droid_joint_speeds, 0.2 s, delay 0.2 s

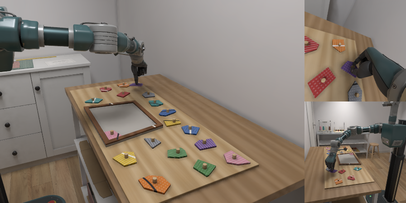R joints 85 11 -102 62 99 -40 -12, 652 111 65, 0 -1 -100, 52 86 -1, 1, tips 15 34 125, 16 57 126, 7 44 70, -10 41 62, -22 39 56. Torso joints 677. Base. Camera 169 -1063 460, 41 83 -38, 90 -44 -1

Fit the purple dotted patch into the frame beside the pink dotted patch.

[0.32, 0.71, -0.35, 1.16, -1.05, 0.08, 1.61, 1.00, 0.000, 0.000, 0.000, 0.000, 0.000, 0.000, 0.000, 0.000, 0.000, 0.000, 0.000, 0.000, 0.000, 0.000, 0.000, 0.000, 0.000, 0.000, 0.00]
